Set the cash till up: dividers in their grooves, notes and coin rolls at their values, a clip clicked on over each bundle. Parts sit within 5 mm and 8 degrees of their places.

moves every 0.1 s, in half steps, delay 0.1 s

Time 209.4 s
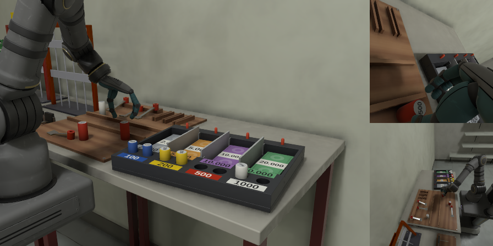C517 R458563479500600500600500494037t513515604i518564606m503564605e442483408

hold
hold
R503500499
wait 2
R501514498
R501526496
R501536496
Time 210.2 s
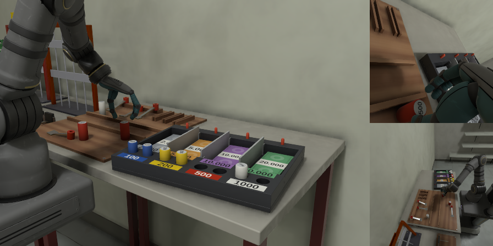C517 R459564479500600500600500494037t513515604i518564606m503564605e442483408

R502536497
R502524501
R502512501
hold
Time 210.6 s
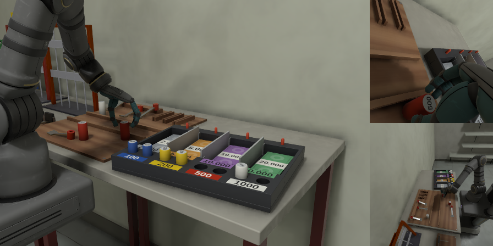C517 R459569479500600500600500494037t513515604i518564606m503564605e440483411

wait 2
R500500500t500507501i500496501m500496501
Rt500506501i501496501
Rt500507501
Rt501508500i501495500m500495500
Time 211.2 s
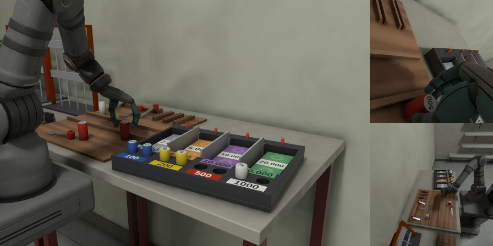C517 R459569479500600500600500494029t513520605i518561606m503561606e440483411

Rt501509500i500495500m500495500
Rt501510499i500494500m500495500
Rt501512497i499494499m500494499
Rt500513498i499493499m500494499
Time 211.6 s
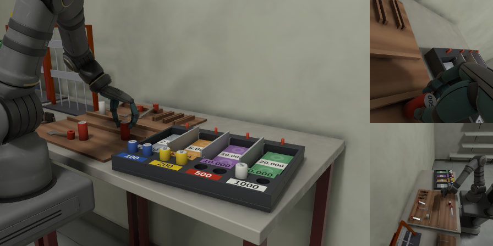C517 R458569479500600500600500494021t514525606i519558607m503558607e440483411

Rt499513497
Rt498513497i500494499
Rt498513497m500494498
hold
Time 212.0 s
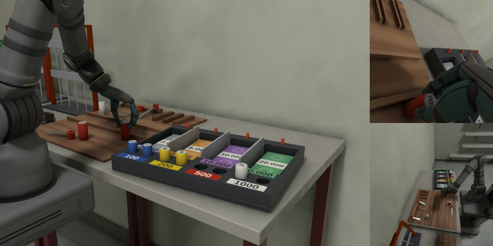C517 R458569479501600500600499494020t513525606i519557607m503558607e440483411

hold
R503478499
R504452498
R516424487500498500500
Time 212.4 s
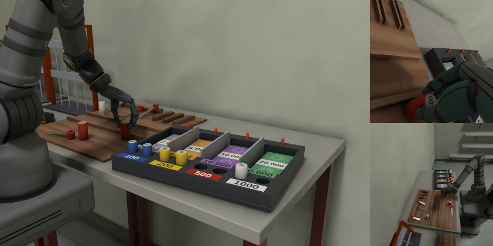C517 R459568479500600500600500494019t512526606i519557607m502559607e441483409

R533410472500496500500
R558420445500492500500
R577438424500490500500
R590462408500490500500
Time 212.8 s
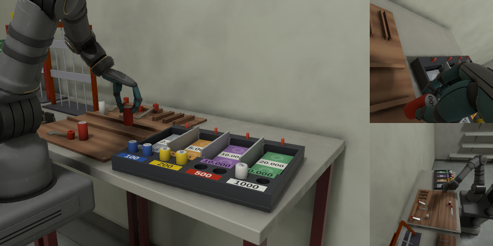C517 R464554473500600500600500497019t511526606i519557607m502559607e447489393

R593476403500490500500
R592486401500490500500
R590492397500488500500
R589494396498488499500
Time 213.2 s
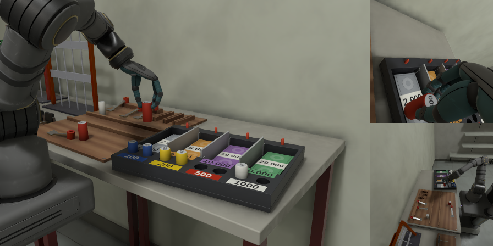C517 R480550457499600501600501504019t511526606i519557607m502559607e447501373

R587494394498488499500
R585494393498488499500
R583494389499488497500
R580494387498488499500
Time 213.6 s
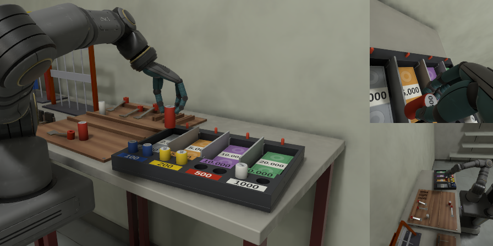C517 R495549440499600501599501511019t511526606i519557607m502559607e440512360

R578496386498490499500e467558456
R575502387500490500500e472560462
R572510387500488500500
R565528394500488500500
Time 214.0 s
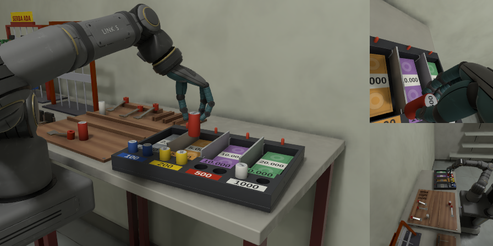C517 R508549421499600501598500517019t511526606i519557607m502559607e435522353

R556544408498490499500
R538556436
R520556466
R507540490
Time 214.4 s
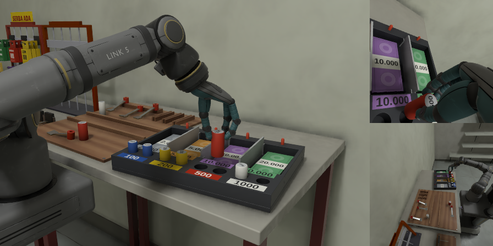C517 R517556406500600501597500523019t511526606i519557607m502559607e432528350

hold
R501506503
hold
hold
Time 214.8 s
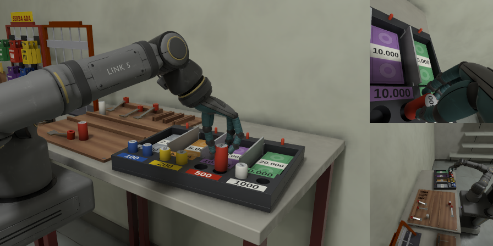C517 R517560406500600501597500523019t511526606i519557607m502559607e432529350

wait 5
R498500503
R497500505e499510497
R495502504e499512497
R498506503e499510497
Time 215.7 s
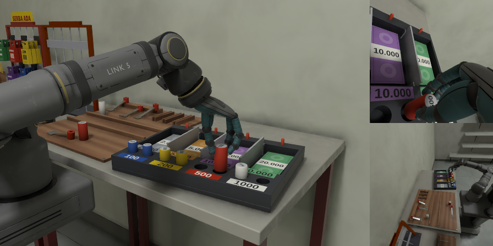C517 R517561406500600501597500523019t511526606i519557607m502559607e432530350

R499508502e495504497
R501512503
R501512503502500501500
R501512503
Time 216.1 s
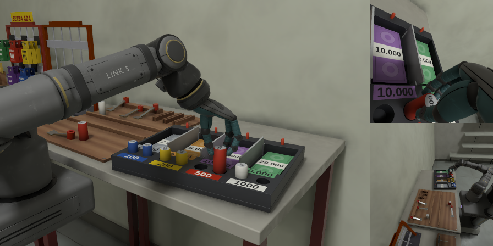C517 R516562406500600501597500523019t511526606i519557607m502559607e432531349

R501512503
R500512500
R500514500
R500514500
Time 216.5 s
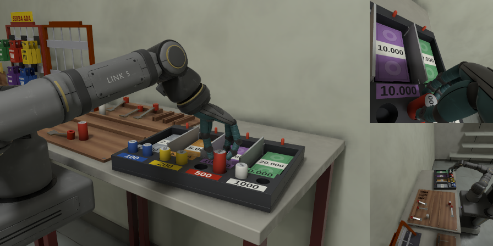C517 R516564406499600501597500523019t511526606i519557607m502559607e431532349

R502514501
R501512503
R501512503
R501512503
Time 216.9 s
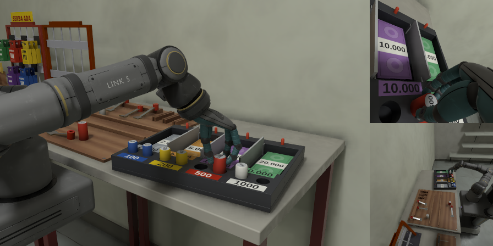C517 R516567406499600501597500523019t511526606i519557607m502559607e431532349

R502510501
hold
R500502500
hold
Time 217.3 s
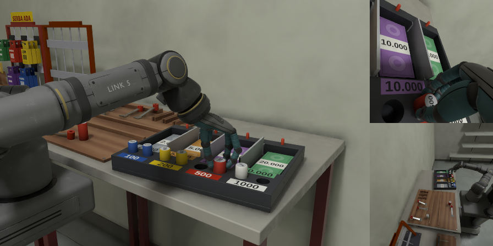C517 R516568406499600501597500523019t511526606i519557607m502559607e431533349

hold
R501500503
Rt500509498i500496499m500495498
Rt500503500i500499500m500498500
Rt500499500i500501500m500501500
Rt500499500i500502500m500501500
Rt500498500i500502500m500502500
Rt500498500i500503500m500502500
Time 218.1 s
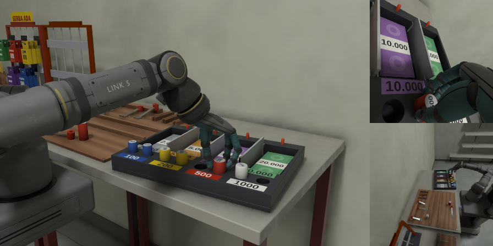C517 R516568406499600501597500523024t511523606i520559607m502561607e431533349

Rt501494499i500504499m500505499
Rt501491499i499505499m501507499
Rt501494499i499502499m501503499
Rt501497499i498500499m501499499
Rt501500499m501495499
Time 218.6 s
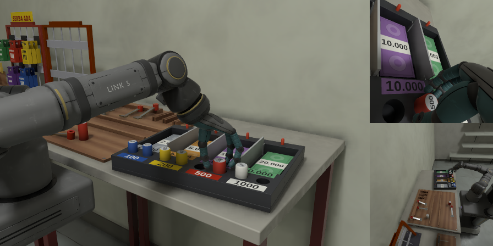C517 R516568406499600501597500523035t512516605i519563606m503566606e431533349

Rt501501499
Ri500499500
hold
hold
R502476501t500497500i500503500m500503500
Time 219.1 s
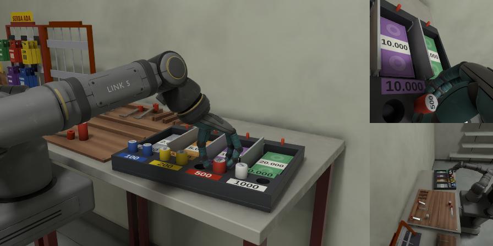C517 R516568406499600501597500523031t513517604i518561605m503562605e431533349

R499452504
R490434527e512474508
R477434552500502500500e518466512
R461450587500506500500e527460518
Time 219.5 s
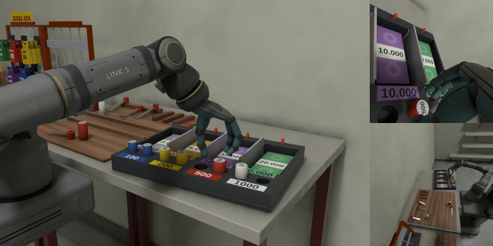C517 R515560409500600502597500522037t512515604i518564605m503564605e432529350

R449468610498508499500e534450525
R435486623500510500500e539448531
R429496625500510500500e545446537
R422502621500510500500e548446544
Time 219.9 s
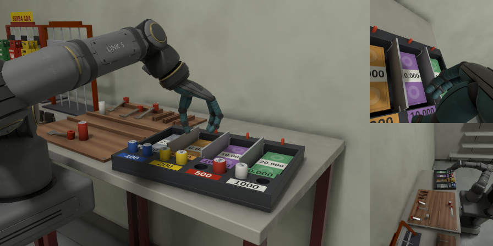C517 R505556428500600501599500517037t512515604i518564605m503565605e438520355

R417504618500508500500
R410506613500508500500
R404506609502510501500
R398506603502510501500
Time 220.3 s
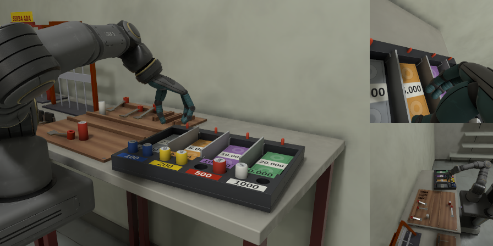C517 R490556447501600500599499512037t512515604i518564605m503565605e446510365

R393506597502510501500
R388506589500510500500
R384506584499510502500
R379506578499510502500
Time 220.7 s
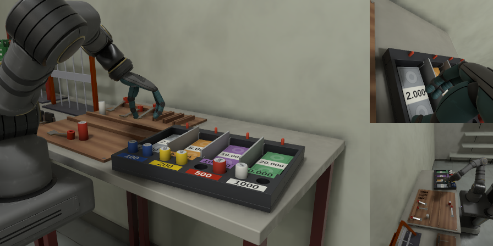C517 R471557462501600500600499506037t512515604i518564605m503565605e452499381

R376506571501510503500
R371504563502510501500
R370504558502510501500
R368508551502508501500
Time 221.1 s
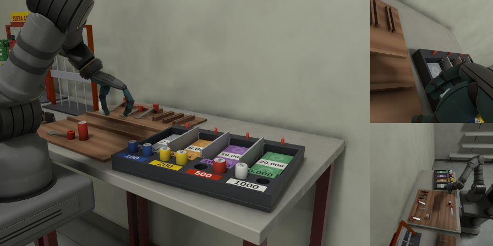C517 R450558473501600500600499500037t512515604i518564605m503565605e449488400

R372512545501508503500
R394520533501506503500
R425526522499506502500
R459522511
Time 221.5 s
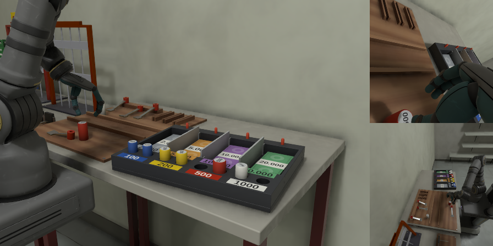C517 R431561479501600500600499496037t512515604i518564605m503565605e436481414

hold
hold
hold
hold
R503512502502500501500
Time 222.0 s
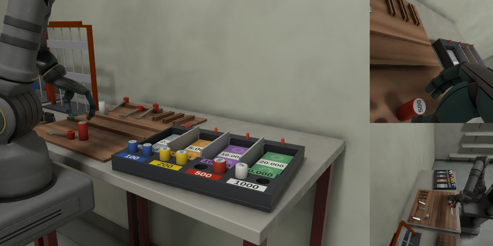C517 R428563479501600499600499495037t512515604i518564605m503565605e433480416

R504526501
R504536501501500503500
R503534499e481496514
R503524499
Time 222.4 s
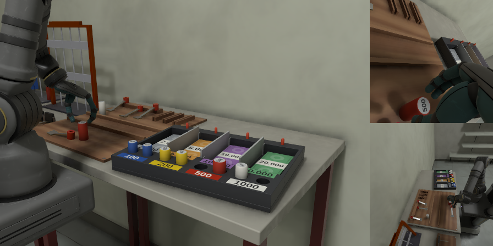C517 R429567480500600500600500495037t512515604i518564605m503565605e430479418

hold
hold
hold
hold
hold
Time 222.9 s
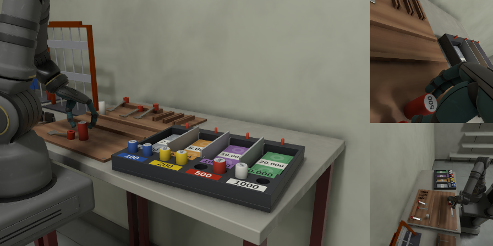C517 R429569480499600500600501495037t512515604i518564605m503565605e429479419

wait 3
Rt501507501i501496501m500496501
Rt500507501m499496501
Rt500507501m499496501
Rt501509500i500496500m500495500
Rt501510499i500495500m500494499
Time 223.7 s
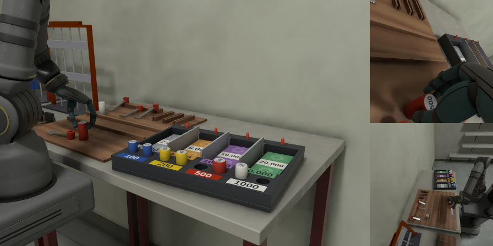C517 R429569480499600500600501495025t513522605i519560606m503560606e429479419

Rt501510499i500495500m500494499
Rt501512498i500495500m500494499
Rt500512497i500494499
Rt499513497i500494499
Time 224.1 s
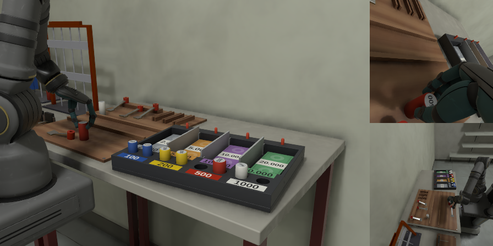C517 R429569480499600500600501495019t514526606i519558607m502558607e429479419

Rt498513497
Rm501494498
hold
hold
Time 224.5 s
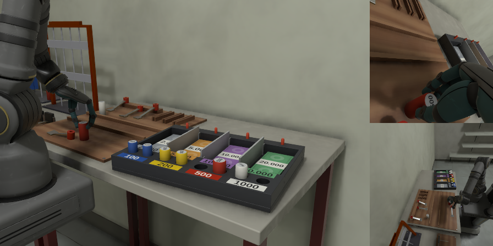C517 R429569480499600500600501495019t512526606i520557607m503559607e429479419

R506478499
R517458497500498500500
R548442493502494501500
R581440487502490501500
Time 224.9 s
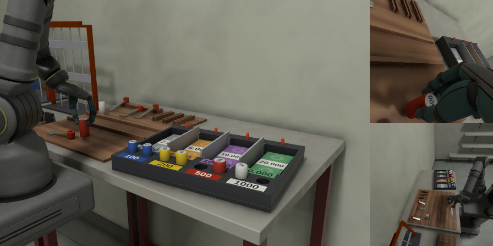C517 R431564479499600500600501496019t511526606i520557607m503559607e436481415

R611450478500486500500
R625462470501484498500
R631474462499482497500
R631480455501482498500
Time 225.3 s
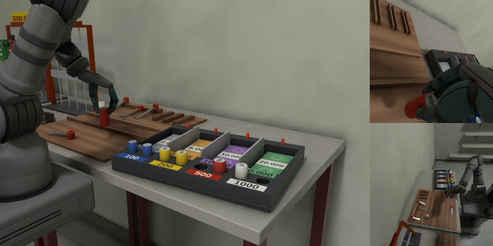C517 R450557475499600500600501505019t511526606i520557607m503559607e451490400

R627484445499482497500
R625484439501480498500
R619486430499480497500
R612486421498480499500
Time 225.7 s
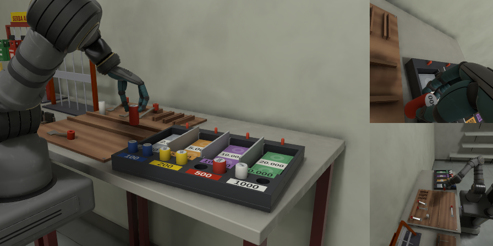C517 R471554466499600501599501516019t511526606i520557607m503559607e454501381

R606486412498480499500
R599484405500480500500
R590484397501480498500
R582486391499480497500
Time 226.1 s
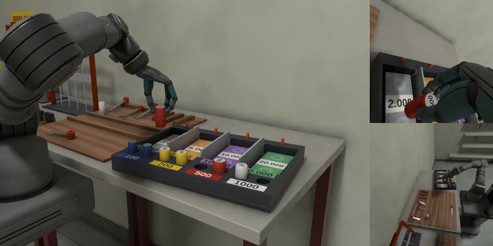C517 R488552451498600501596501527019t511526606i520557607m503559607e449514364

R575488384499480497500e446578433
R568490379498480499500e447576443
R560494377498482499500e447572453
R551502376498482499500e444564461
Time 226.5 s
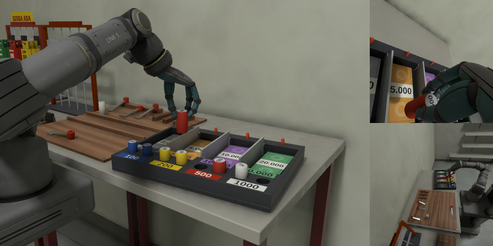C517 R500550431499600501592500538019t511526606i520557607m503559607e440526353

R542520382498484499500e447566467
R533538392498486499500
R521552425497490501500
R510554459
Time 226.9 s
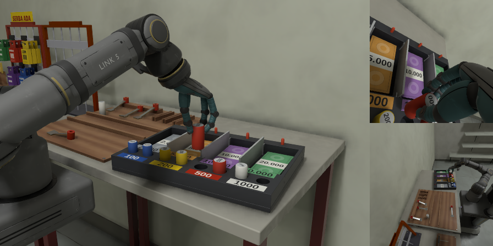C517 R507555413500600501589500546019t511526606i520557607m503559607e432537349

R503538488
R501520498500500500500
hold
hold
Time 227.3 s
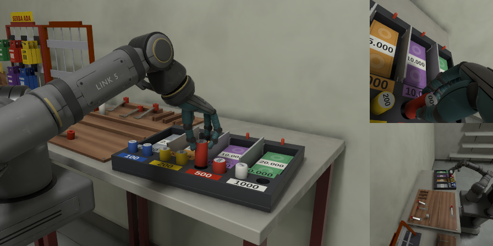C517 R507560411499600501588500547019t511526606i520557607m503559607e430540348

hold
hold
hold
R502500504
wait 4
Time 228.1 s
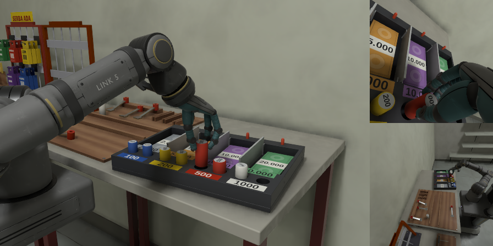C517 R507560411499600501588500547019t511526606i520557607m503559607e430539348

R499500502
R498500503
R497502505498500499500
R499506504
R501510503
R501512503
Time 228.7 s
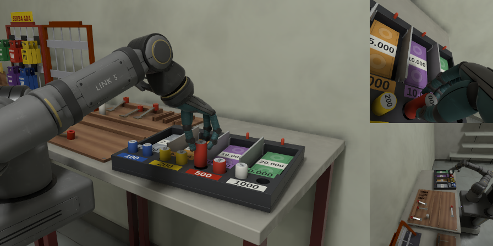C517 R507561411500600500588500547019t511526606i520557607m503559607e430540348

R499512502
R499512502
R500514500
R502514501
